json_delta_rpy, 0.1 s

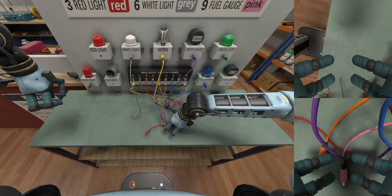R 376 -132 13, 14 20 -97, 81 -58 0, 25, tips 19 -20 109, 19 21 109, -19 21 109, -19 -21 109. L 362 327 221, 0 0 -100, 96 27 0, 25, tips 19 21 109, 19 -21 109, -19 -21 109, -19 21 109. Base. Head 0 48. Camera 131 1 502, 67 0 -74, 0 -100 0

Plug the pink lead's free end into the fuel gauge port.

{"right": {"position": {"x": 0.9, "y": 0.4, "z": -4.3}}}
